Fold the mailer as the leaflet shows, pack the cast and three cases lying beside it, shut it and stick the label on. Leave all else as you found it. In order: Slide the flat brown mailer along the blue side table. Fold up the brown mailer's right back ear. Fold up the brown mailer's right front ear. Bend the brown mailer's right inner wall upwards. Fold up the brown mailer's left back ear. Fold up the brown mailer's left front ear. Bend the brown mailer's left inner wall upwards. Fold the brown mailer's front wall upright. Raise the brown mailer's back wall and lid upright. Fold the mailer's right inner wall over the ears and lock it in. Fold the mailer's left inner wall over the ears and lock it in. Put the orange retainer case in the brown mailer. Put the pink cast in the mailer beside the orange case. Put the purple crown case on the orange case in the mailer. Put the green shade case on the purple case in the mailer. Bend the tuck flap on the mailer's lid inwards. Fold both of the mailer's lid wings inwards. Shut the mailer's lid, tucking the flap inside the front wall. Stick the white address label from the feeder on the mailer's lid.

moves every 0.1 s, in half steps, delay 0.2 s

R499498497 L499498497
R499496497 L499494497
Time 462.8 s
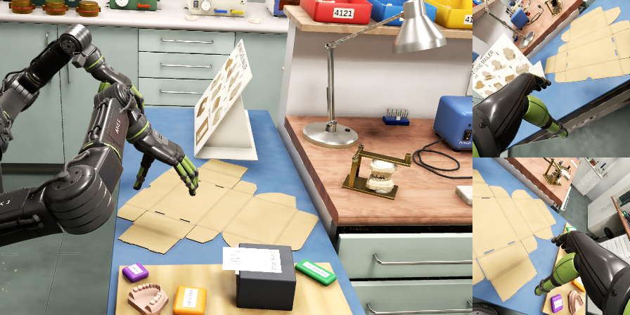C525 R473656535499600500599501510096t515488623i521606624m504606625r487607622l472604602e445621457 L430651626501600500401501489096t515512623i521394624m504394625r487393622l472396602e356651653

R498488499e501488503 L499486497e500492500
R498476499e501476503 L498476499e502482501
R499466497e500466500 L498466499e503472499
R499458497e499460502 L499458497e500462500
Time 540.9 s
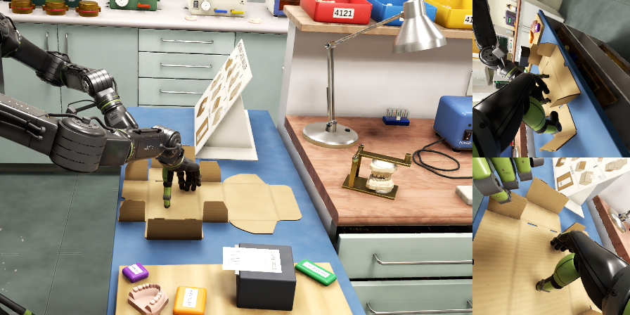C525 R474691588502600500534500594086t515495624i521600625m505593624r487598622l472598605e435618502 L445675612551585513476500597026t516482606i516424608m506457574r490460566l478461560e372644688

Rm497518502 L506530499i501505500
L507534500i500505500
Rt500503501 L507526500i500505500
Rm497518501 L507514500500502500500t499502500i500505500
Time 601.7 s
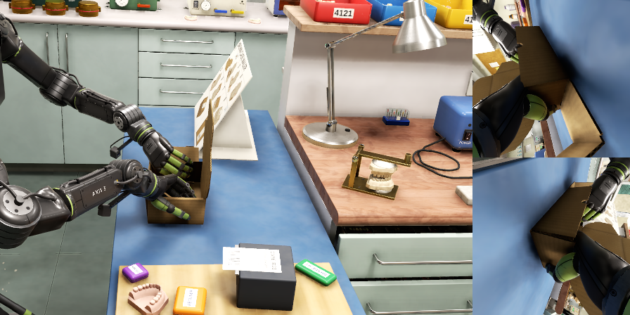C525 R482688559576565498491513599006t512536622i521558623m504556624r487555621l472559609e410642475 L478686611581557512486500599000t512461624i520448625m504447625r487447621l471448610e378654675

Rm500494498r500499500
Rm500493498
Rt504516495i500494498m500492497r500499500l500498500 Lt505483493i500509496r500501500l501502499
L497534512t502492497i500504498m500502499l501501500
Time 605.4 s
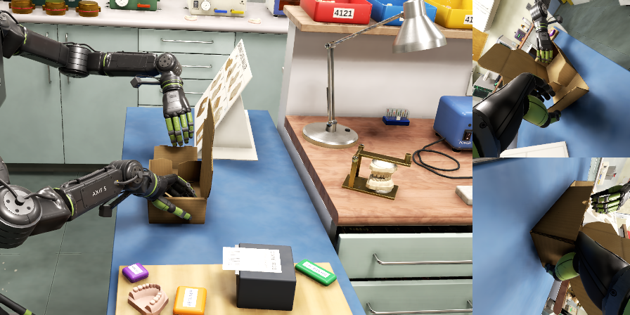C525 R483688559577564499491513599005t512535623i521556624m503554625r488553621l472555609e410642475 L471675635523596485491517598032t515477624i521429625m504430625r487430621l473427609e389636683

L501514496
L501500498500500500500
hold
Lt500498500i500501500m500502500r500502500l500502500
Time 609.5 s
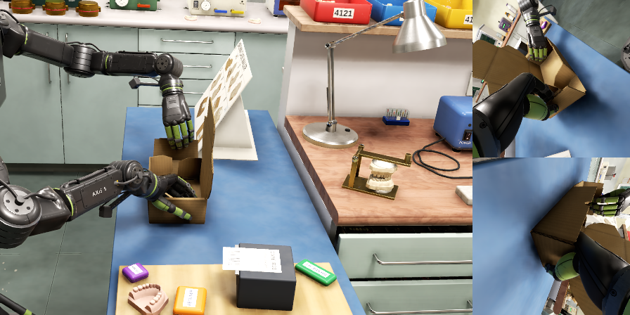C525 R483688559577564499490513599005t513535623i521556624m503554625r488553621l472555609e410642474 L471669627520598505490496599000t515463625i521449624m504449625r487449622l472448610e398631679

L508476428526500501500i500501500m500501500l502505498
L506484424523500501500m500501500
L504490423520500502500t503476492i500501500r501507497l502503499
L501494435513500499500t506474491i500501499m500501499r502509496l499500500
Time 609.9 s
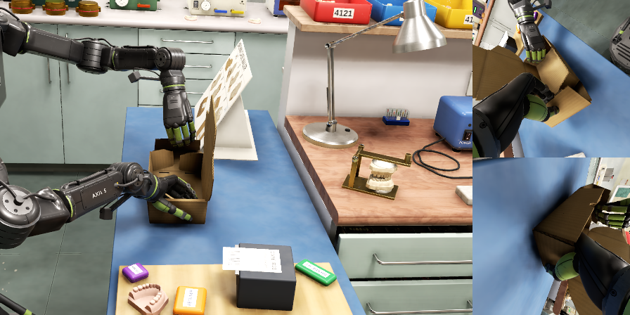C525 R483689558577563501489512599005t513536623i521558624m503554625r488552621l472555609e410641473 L473664615518595527490475596004t513468626i521449624m504449625r487446624l473449609e409626669

R498516506 L498498467506500499500t504481494i500506498m500505498r501503498l499498500
Li499509497l499497500
hold
R498518499 L501500503t503488495i499509496
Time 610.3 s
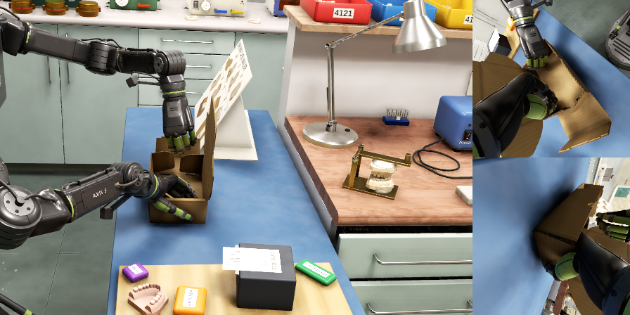C525 R483689559577564500490513599005t513535623i521557624m503554625r488552621l472555609e410642475 L473663605517592535490467594000t514455623i521448625m504450625r488452620l473449609e414624662

Lt503487495
hold
Lt503489496i499508497r500499500
L490498518491500503500t502498499i500503499m500501499r500498501
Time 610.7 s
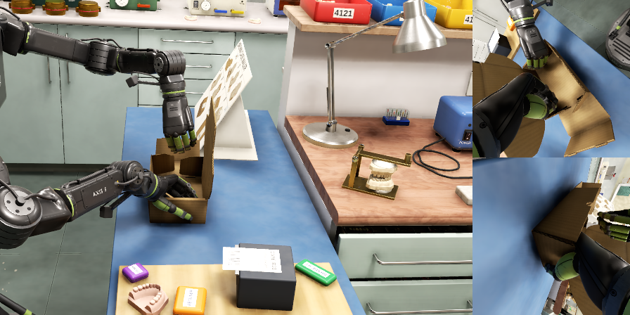C525 R483689560577564499491513599005t513535623i521557624m503554625r488552621l472555609e410643475 L474663606517592534490467594000t514456623i521449625m504450625r488452620l473448609e413624662

L479496549475500507500t501501500i500501500l500499500
L471498567467500509500
L471504567464500510500
L478522550470500508500
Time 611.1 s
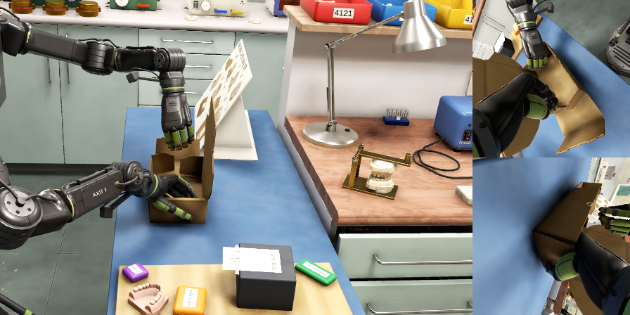C525 R483689560577564499491513599005t513535623i521557624m503554625r488552621l472555609e410643475 L470663613513597521492480598000t514458623i521448625m504450625r488450621l473447609e407627671

L487544530479500505500l500499500
L495550507487500501500
L498542492491500499500e487518501
L499526480496500499500
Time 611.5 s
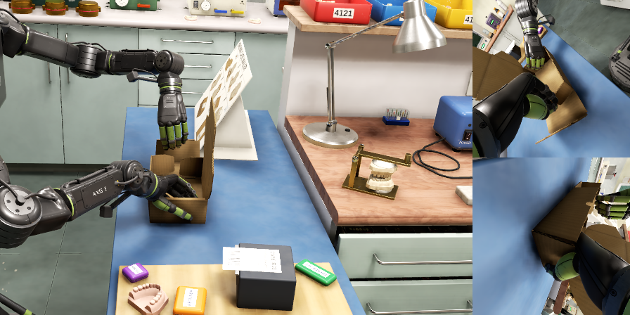C525 R483689560577564499491513599005t513535623i521557624m503554625r488552621l472555609e410643475 L466672620510599502492498600000t514458623i521448625m504450625r488450621l473446609e398633677

L499510473i500502499l499499500
L501502474t501498500
hold
hold
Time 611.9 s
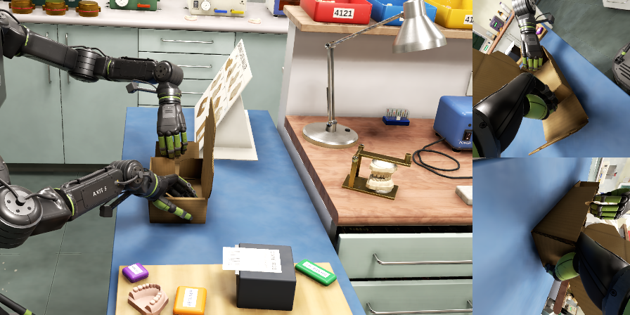C525 R483689560577564498491514599005t512535623i521556624m503554625r488552621l472555609e410643475 L466674615510599501492500600000t514458623i521449625m504450625r488450621l472445609e399635675

hold
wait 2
L497498498
L497496498
hold
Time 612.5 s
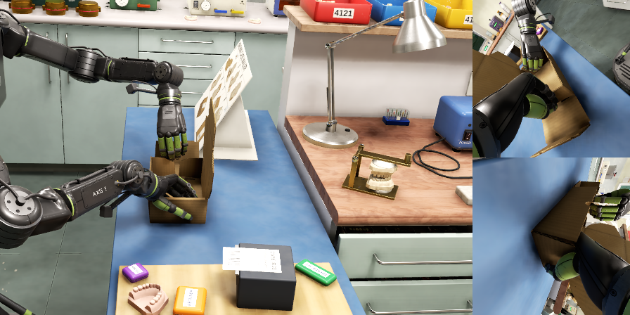C525 R483689560577564498491513599005t512535623i521556624m503554625r488552621l472555609e410643475 L466674615510599501492500600000t514458624i522448625m504450625r488450621l472445609e399635675

L499498497
hold
hold
L501480503498500499500
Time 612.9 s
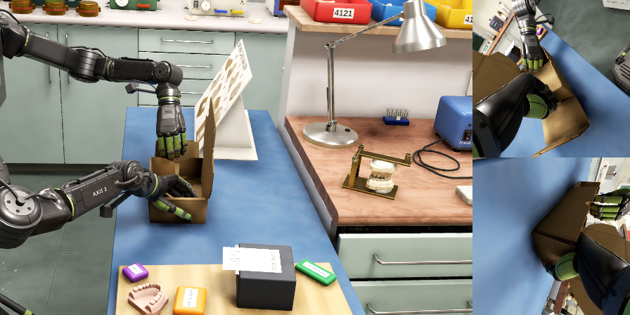C525 R483689560577564499491513599005t512535623i521556624m503554625r488552621l472555609e410643475 L466674615510599501492500600000t514458624i522448625m504450625r488450621l472445609e399635675

L502464508497500498500t501502500i499499500m500497501r499496500l500497501
L503456509496500495500t501511501i500490501m500488501r500492500l500491501
L503458509496500495500t501518501i501484501m500483501r500481501l499485501
L503466517496500495500t500517500i500484500m501487499r500486500l500489500
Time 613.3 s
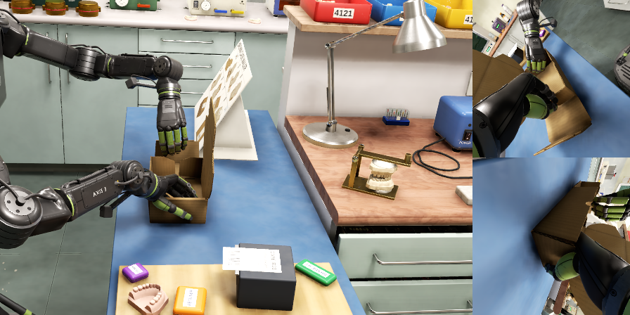C525 R483689560577564499491513599005t512535623i521556624m503554625r488552621l472555609e410643475 L467668616512599499492502600000t515461624i521446625m504446625r487446621l472442610e399633677

L506474523496500495500t500511500i500489500m500489500r500491500l501492499
L509486533496500495500m500494500r500494500l501494499
L512492540496498495500
L514498543495498497500
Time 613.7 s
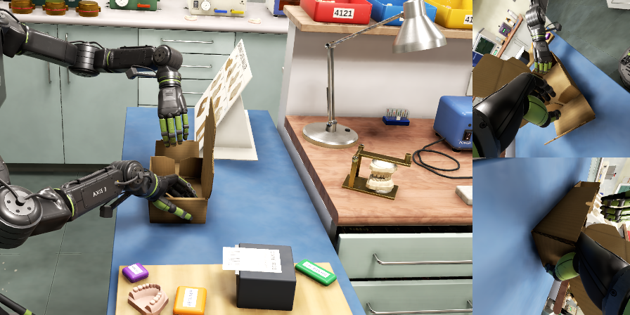C525 R483689560577564499491513599005t512535623i521556624m503554625r488552621l472555609e410643475 L468663621516599497492505600032t515477624i521430626m504430625r488432622l473429609e397631680

L512498542493500495500
L514498543495500494500
L512498540496500495500
L507498525498500496500
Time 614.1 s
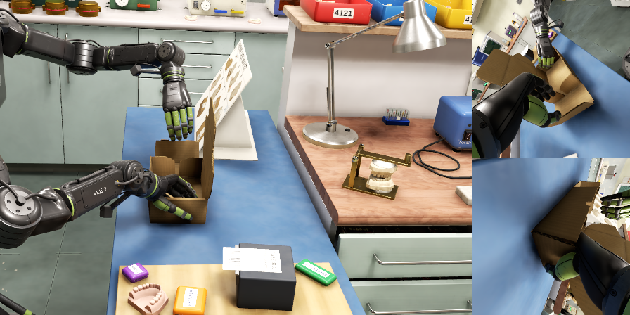C525 R483689560577564499491513599005t512535623i521556624m503554625r488552621l472555609e410643475 L472662631520598492492510599034t515478625i521429626m504429626r488428622l473426609e394631682

hold
hold
hold
hold
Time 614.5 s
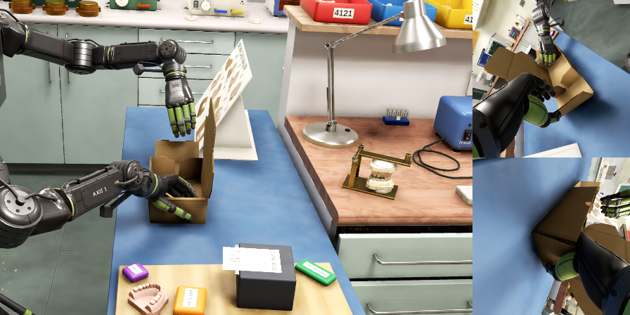C525 R483689560577564499491513599005t512535623i521556624m503554625r488552621l472555609e410643475 L472662633522597491492510599034t515478625i521429626m504429626r488428622l473426609e394631683

L498526496
L497552493497500501500
L497564493494500501500
L499556494496498499500
L498536496
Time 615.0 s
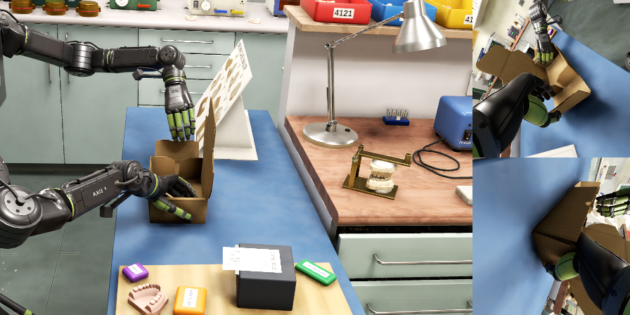C525 R483689560577564499491513599005t512535623i521556624m503554625r488552621l472555609e410643475 L472670633521597490492512599034t515478625i521429626m504429626r488428622l473426609e392635682

L499512497498500499500
hold
hold
Lt500493500i500507500m500505500r500506500l500505500
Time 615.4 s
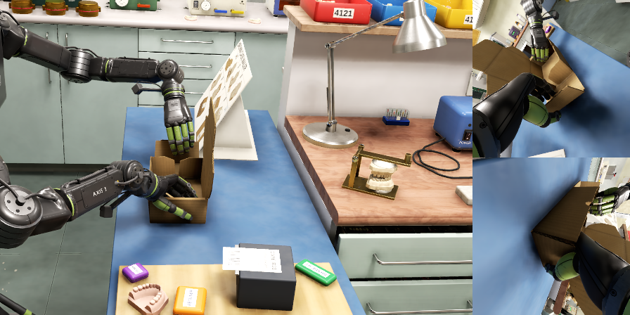C525 R483689560577564499491513599005t512535623i521556624m503554625r488552621l472555609e410643475 L472676632522597488492514599034t515478625i521429626m504429626r488428622l473426609e391638681

hold
Lt500494500i500507500m500506500r500506500l500505500
Lt500495500i500507500m500506500r500506500l500505500
Lt500495500i500507500m500506500r500506500l500505500
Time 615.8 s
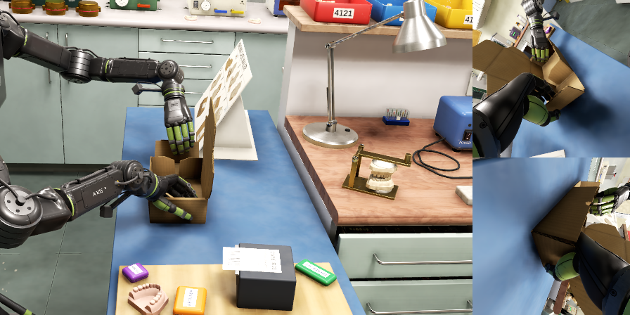C525 R483689560577564499491513599005t512535623i521556624m503554625r488552621l472555609e410643475 L472676632522597488492514599022t515472625i521436626m504434626r488434622l473431609e391638681

Lt500495500i500508500m500506500r500506500l500505500
Lt500495500i499508500m500506500r500506500l500505500
Lt500495500i499508499m500506500r500506500l500505500
Lt500495500m500506500r500506499l500505500
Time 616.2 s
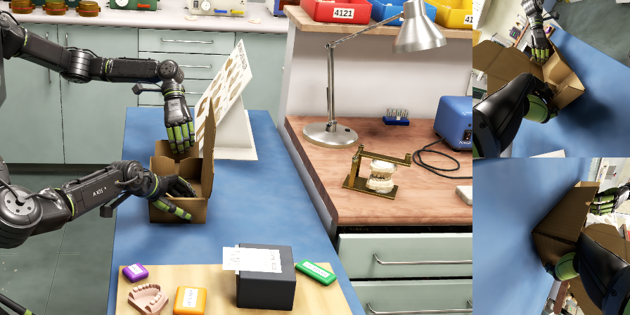C525 R483689560577564499491513599005t512535623i521556624m503554625r488552621l472555609e410643475 L472676632522597488492514599008t515466625i521444627m504441626r488441622l473437609e391637681

Lt500494500i500503499m500506500r500506499l500505500
Lt500492497i500506498m500502499r500508500l500511500
Lt502480492i499513495m501503497
Lt504469484i498520491m501506495r501504498
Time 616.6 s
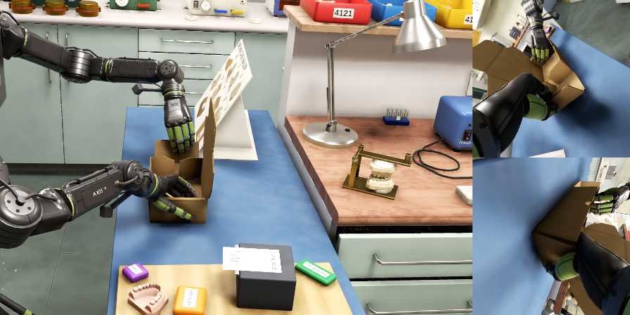C525 R483689560577564499491513599005t512535623i521556624m503554625r488552621l472555609e410643475 L472676632522597488492514599000t515463625i521448626m504447626r488448621l473442609e391637681

Lt504466482i498520490m501506496r501507497
Lt504466482i498521490m500507497
Lm500506497r501506497l501502499
Lr502507497
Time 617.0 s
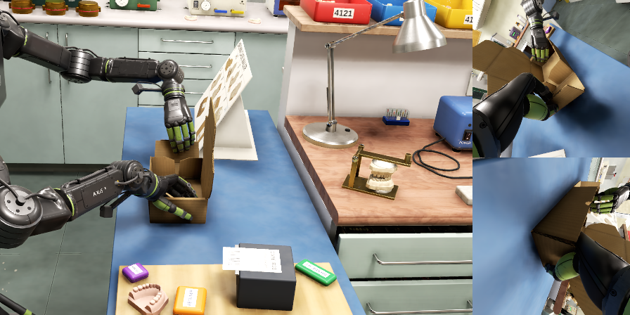C525 R483689560577564499491513599005t512535623i521556624m503554625r488552621l472555609e410643475 L472676632522597488492514599000t515462624i521450626m504449624r487450623l472450609e391637681

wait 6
Lm500505498r501507496l500501500
hold
hold
L501484488509498501500e509484504
L501470477519498501500
L503464468520500502500
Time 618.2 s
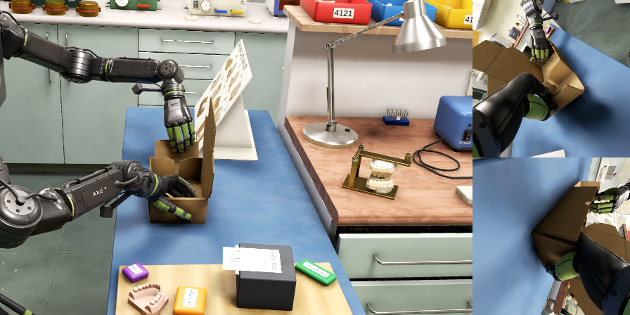C525 R483689560577564499491513599005t512535623i521556624m503554625r488552621l472555609e410643475 L472675632521597491492511599000t515462624i521450626m504449624r487450622l472450609e392636681

L503468463520500502500i498520491m501504498l501502499
L503470461519498501500
L502472458519498501500
L503476456516500501500i498517492m500503499r502507496l502503499
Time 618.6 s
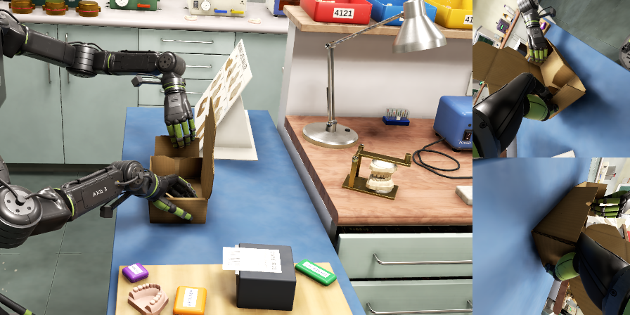C525 R483689560577564499490513599005t512535623i521556624m503554625r488552621l472555609e410643475 L472669627520598505492497600000t515463624i521451625m504450624r487450622l472449610e398631679

L503480453516500501500
L503484453516500501500
L502486451516500501500
L502492451516500501500
